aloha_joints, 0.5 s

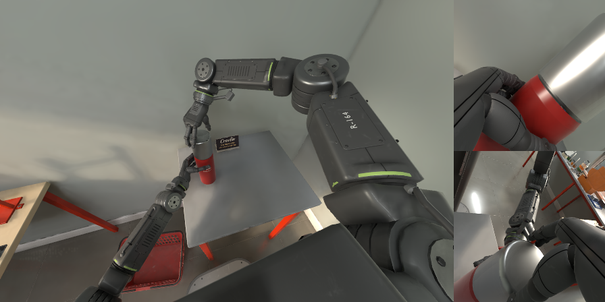R joints 104 25 -111 70 144 -80 -93, 523 -78 276, 0 0 -100, -61 79 0, 81, tips 13 -11 103, 20 89 104, 5 90 105, -8 33 55, -18 33 50. L joints 16 16 -44 92 53 -2 60, 521 -73 147, 16 -99 0, -99 -16 0, 69, tips 14 1 105, 18 -81 106, 4 -81 106, -10 -81 102, -24 -78 91. Torso joints 754. Base. Camera 127 -28 642, 62 -23 -75, -35 -94 0
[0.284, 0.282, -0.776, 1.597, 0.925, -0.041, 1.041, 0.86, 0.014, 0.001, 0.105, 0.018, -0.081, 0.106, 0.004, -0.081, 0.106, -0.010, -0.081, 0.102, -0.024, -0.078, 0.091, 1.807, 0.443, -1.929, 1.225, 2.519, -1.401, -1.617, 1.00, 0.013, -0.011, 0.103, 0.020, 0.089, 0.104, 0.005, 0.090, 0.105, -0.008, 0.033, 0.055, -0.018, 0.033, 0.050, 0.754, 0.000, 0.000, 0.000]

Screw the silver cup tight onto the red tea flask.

[0.283, 0.281, -0.774, 1.598, 0.925, -0.042, 1.041, 0.67, 0.014, -0.031, 0.103, 0.018, -0.066, 0.107, 0.003, -0.072, 0.105, -0.010, -0.077, 0.103, -0.025, -0.078, 0.090, 1.846, 0.538, -1.959, 1.380, 2.495, -1.168, -1.343, 0.69, 0.013, 0.004, 0.104, 0.020, 0.075, 0.105, 0.005, 0.074, 0.105, -0.008, 0.033, 0.055, -0.017, 0.033, 0.050, 0.754, 0.000, 0.000, 0.000]
